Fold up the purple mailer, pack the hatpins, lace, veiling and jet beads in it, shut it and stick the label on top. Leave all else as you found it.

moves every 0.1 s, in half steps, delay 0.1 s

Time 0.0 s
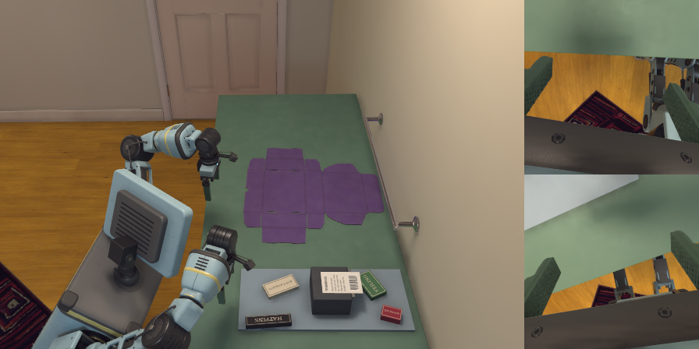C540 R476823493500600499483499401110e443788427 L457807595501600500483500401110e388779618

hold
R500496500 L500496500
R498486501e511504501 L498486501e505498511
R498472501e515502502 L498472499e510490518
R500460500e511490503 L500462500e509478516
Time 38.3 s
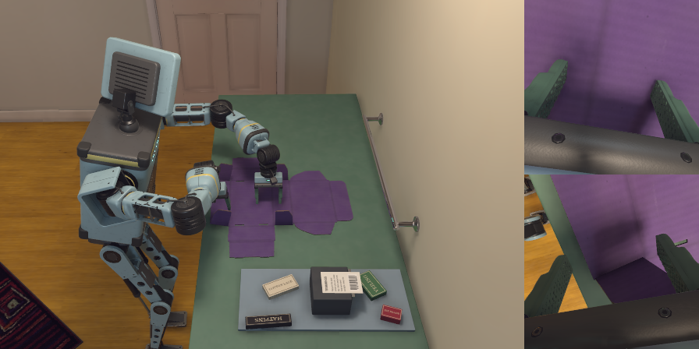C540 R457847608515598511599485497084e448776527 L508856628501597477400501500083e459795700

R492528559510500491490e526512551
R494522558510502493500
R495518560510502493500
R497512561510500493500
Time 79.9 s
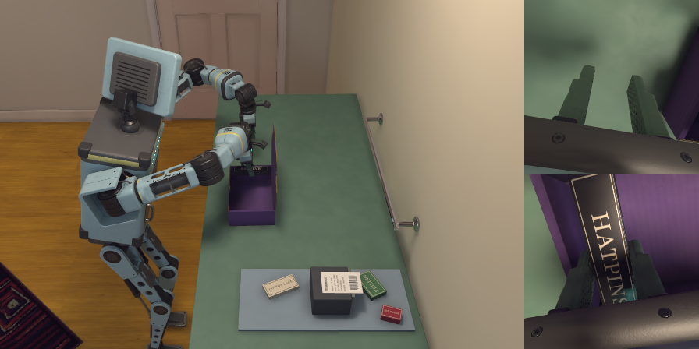C540 R491840655521598500503500400033e456775583 L493824703514599500502500400034e427775755

R504564499
R504582499
R504574501e504536507
R502550499
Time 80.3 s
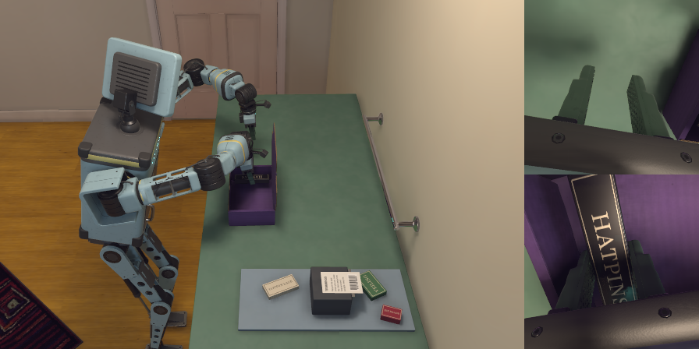C540 R492853655520598500503499400033e457781583 L493825703514599500502500400034e427775755

R502526499
R500514500
R500512500
R500508500
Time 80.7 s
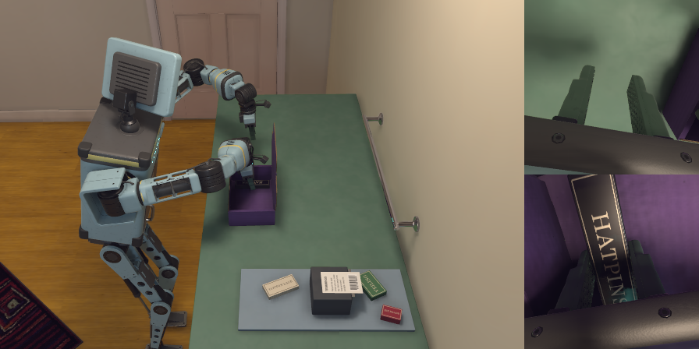C540 R492859655521598500503500400033e458785584 L493824703514599500502500400034e427775755

hold
hold
R500500500
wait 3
R500500500500500500510
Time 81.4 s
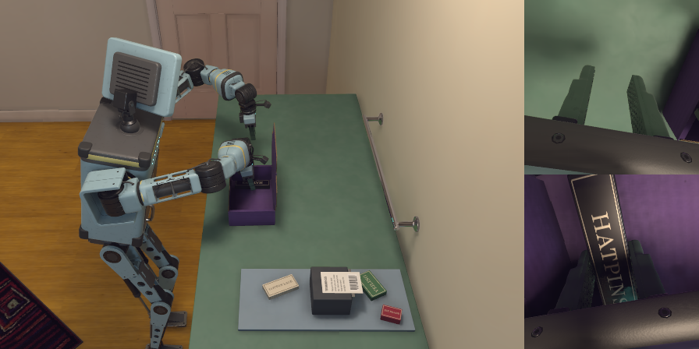C540 R492859655521598500503500400033e458785584 L493825703514599500502500400034e427775755

R500502500500500500509
hold
hold
hold
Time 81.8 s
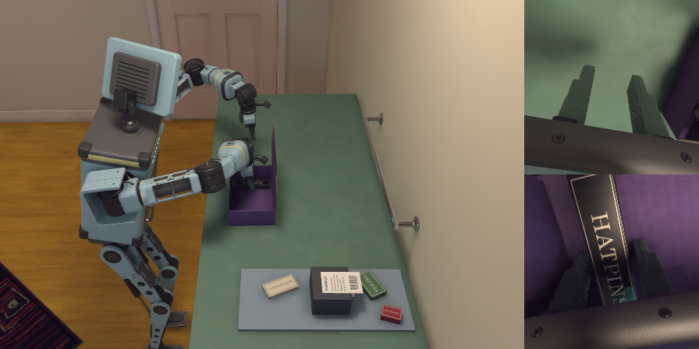C540 R492859655521598500503500400042e458785584 L493824703514599500502500400034e427775755

hold
R498492501
R494470500
R489442499
R482418497
R481406487e493442477
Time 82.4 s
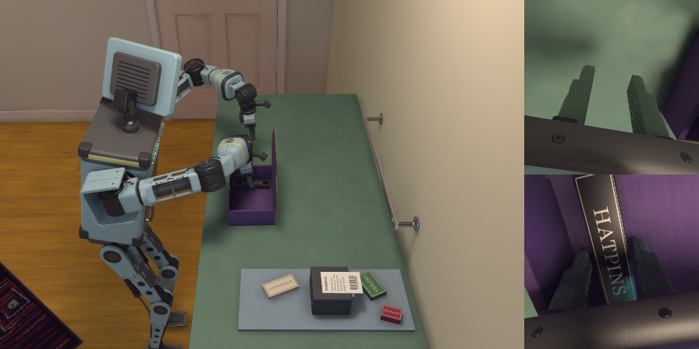C540 R491853655521598500503500400042e458782583 L493825703514599500502500400034e427775755

R488410466501498502500e494442458
R499428440501496502505e496454437
R510458416499494502500
R519484403499492502503
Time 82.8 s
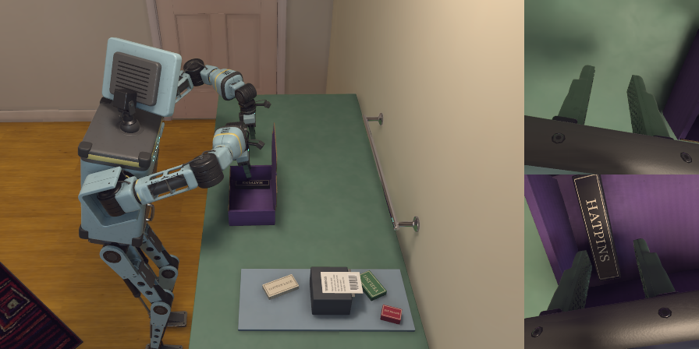C540 R488835648521598501505500400048e456770574 L492824703514599500502500400034e427775756

R524502397499490502500
R524502397500490500503e492500404
R522502398500492500500e485498408
R524502397499492502503
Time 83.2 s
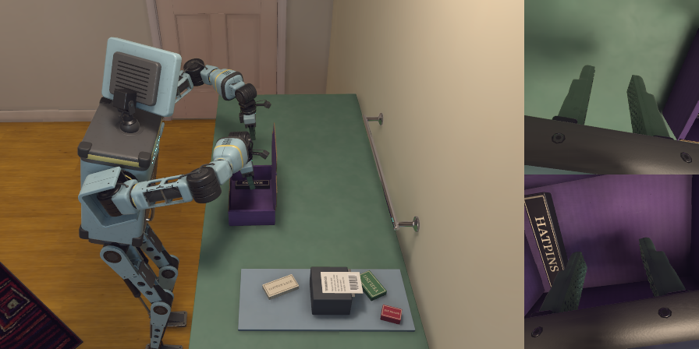C540 R492833627520598502511500401054e455770554 L493825703514599500502500400034e427775755

R524502397499492502500
R524506397499492502503
R524504397499492502500e471508423
R524504397498492501503
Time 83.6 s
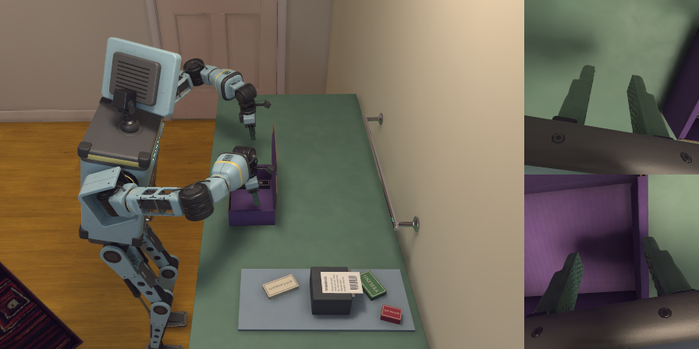C540 R497833605518598503517500402060e451772536 L493825703514599500502500400034e427775755

R524502397498492501500
R524502397499492502503
R523504395501492502500e466512443
R524504397501492502503
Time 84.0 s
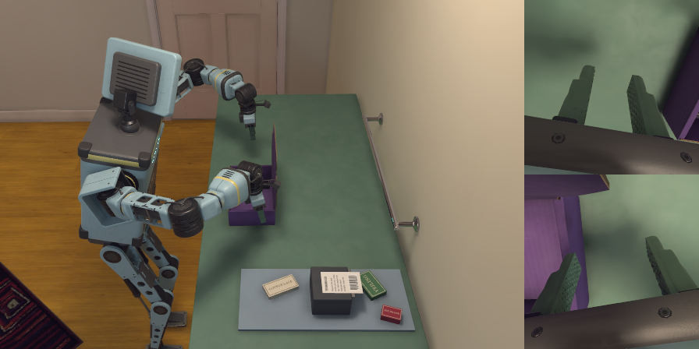C540 R502834583517599504524500403066e444775521 L492824703514599500502500400034e427775755

R522502398498492501500
R522502398498492501503
R524504397499492502500
R524504397499492502503e476508474
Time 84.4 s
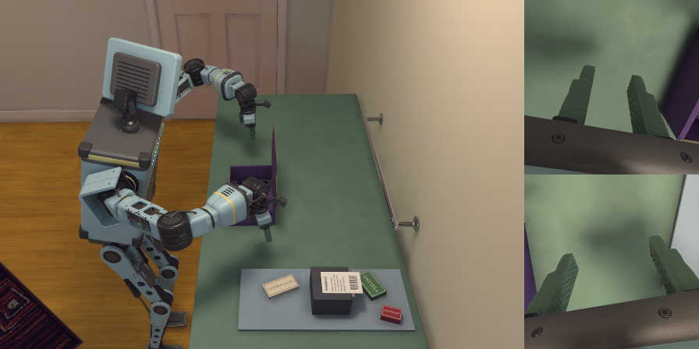C540 R506835560515599505530500404072e437778511 L493824703514599500502500400034e427775756

R524502397498492501500e479506477
R524502397498490501504e482508482
R522506398499490502500e488512487
R523506401500492500500e493510492
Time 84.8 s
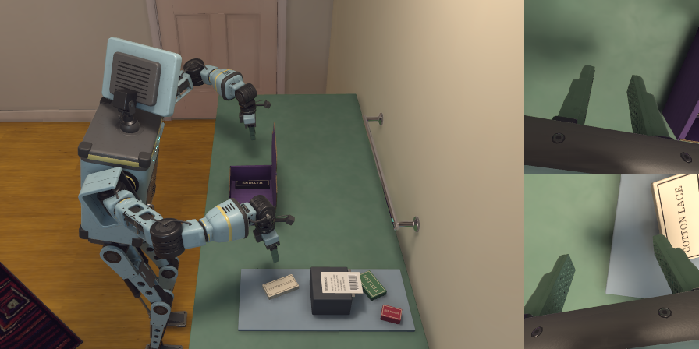C540 R511836538513599505536500407079e433781506 L492825703514599500502500400034e427775755

R522526412500494500500e503518497
R521536431498494501500e505520503
R514544464e510520505
R508538493500500500503e507514504
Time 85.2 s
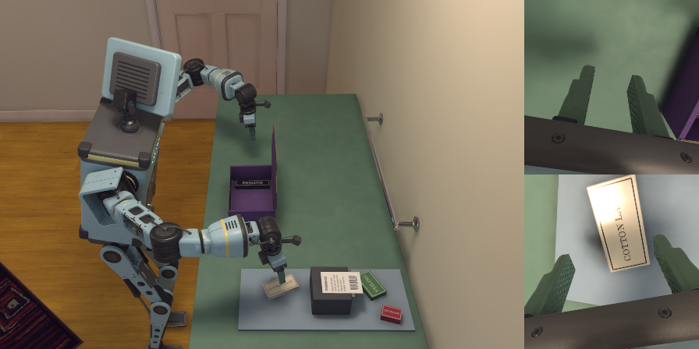C540 R516840519512599506541500409079e433784505 L493825703514599500502500400034e427775755

R503524503500500500500
hold
hold
hold
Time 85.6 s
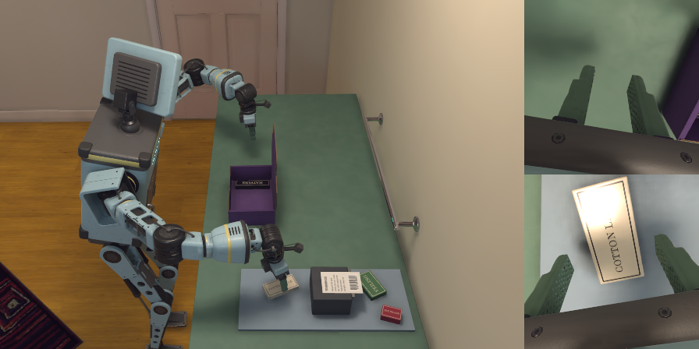C540 R517845518512599506541500409082e434786506 L493824703514599500502500400034e427775756

hold
hold
R502522501
R507544502
R509556502
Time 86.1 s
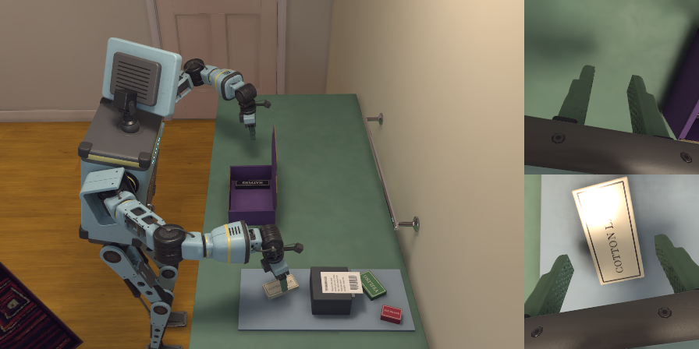C540 R517847519512599506541500409082e434786506 L493824703514599500502500400034e427775756

R509548502
R504530501
R502510499499498498500
R500500500
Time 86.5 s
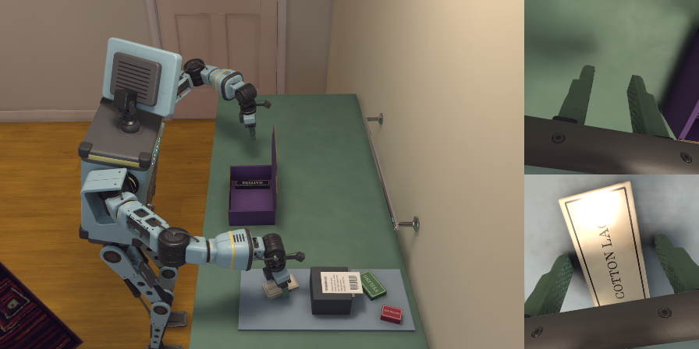C540 R518857519512599506542500409082e436791507 L493825703514599500502500400034e427775756

R500500500500500500471
R500502500
hold
hold
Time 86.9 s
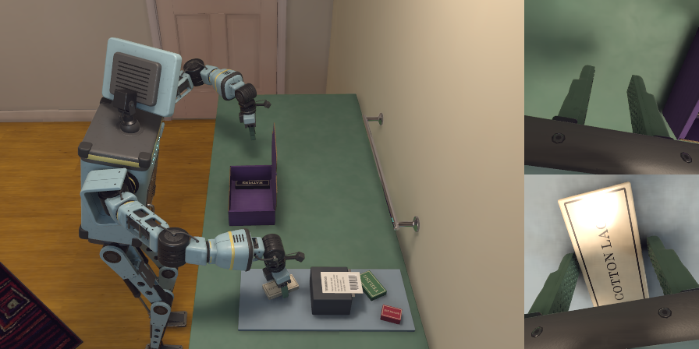C540 R519857519513599506542500409061e436791507 L493824703514599500502500400034e427775756

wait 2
R500502500
hold
R500494500
R495456497
R488412495e485460490
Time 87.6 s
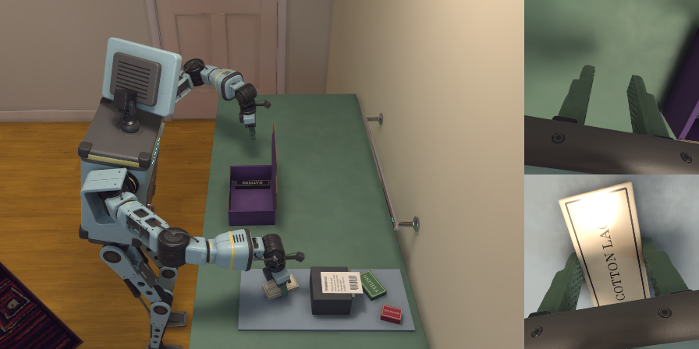C540 R518856519512599506542500409057e436791507 L493825703514599500502500400034e427775756

R486388494e483450491
R484396494e486456494
R491440497
R499474498
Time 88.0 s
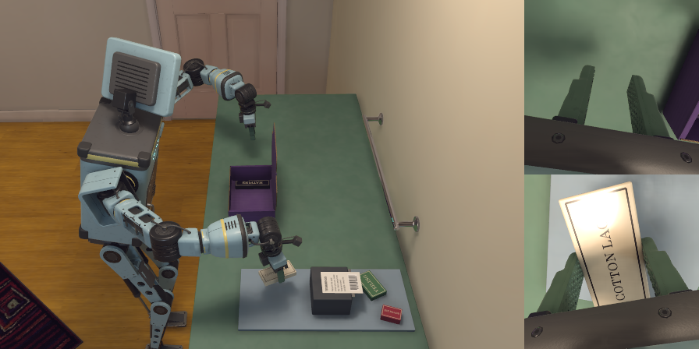C540 R515835518513599506542500409057e432783505 L492825703514599500502500400034e427775755

hold
hold
R491498526500502500500
R482498551500504500500
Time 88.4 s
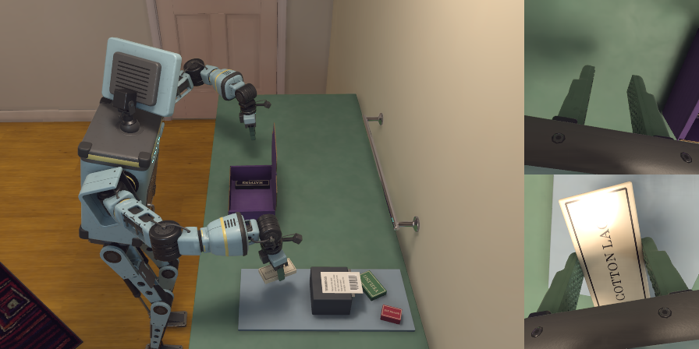C540 R515833518513599506542500409057e432781505 L493825703514599500502500400034e427775755

R475498576500508500500
R467498593500510500500
R464498603500510500500e499486502
R464498603502510499500e505482509
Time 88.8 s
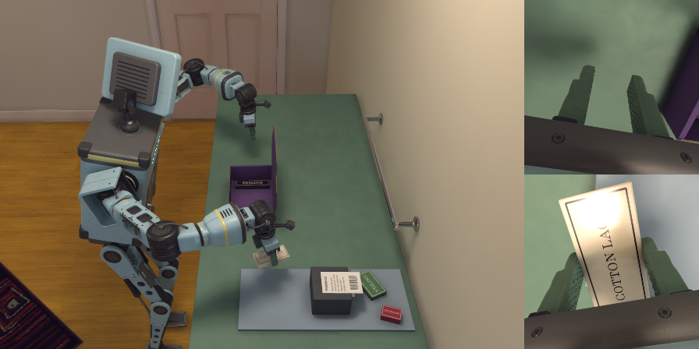C540 R509833535513599504536499407057e431781504 L493824703514599500502500400034e427775755

R464498603502510501500
R464498603501510502500
R466500604500510500500
R469498605500510500500e529482535
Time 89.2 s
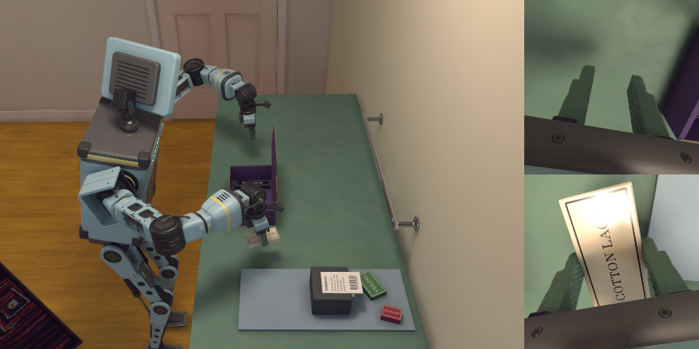C540 R502833557513599504529499404057e433777507 L493825703514599500502500400034e427774755

R473498604501510502500e534480544
R477498607501510502500e539482553
R484498609502510499500e541484561
R488502608502510499500e541486569
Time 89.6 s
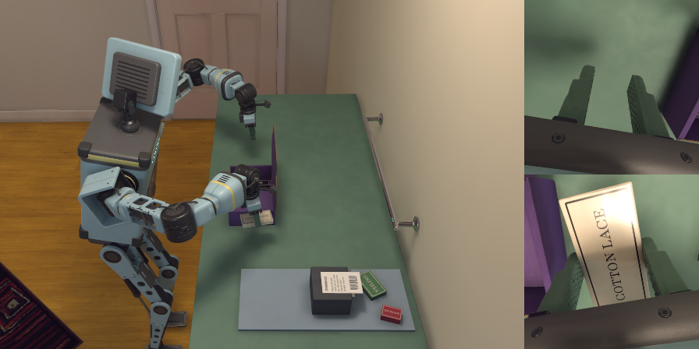C540 R497832580513599503522500402057e441774517 L493824703514599500503500400034e427775755

R491500609500510500500
R491498609500510500500
R491502609500510500500
R491500609502510499500e531492589
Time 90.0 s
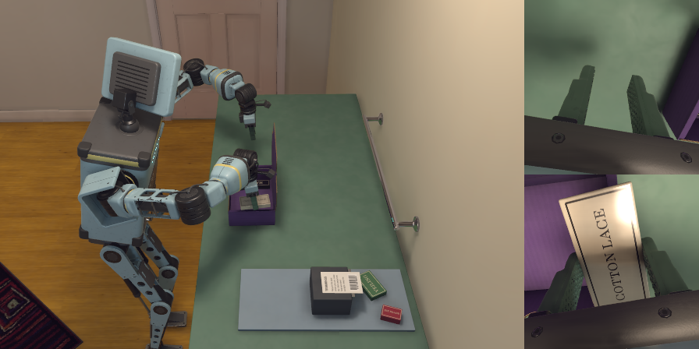C540 R495832603513599501514499401057e450771533 L493825703514599500502500400034e427775755

R490500607502510499500e525492593
R490500607502510499500e520494594
R491506605500510500500e514500596
R493516596500510500500e510508591
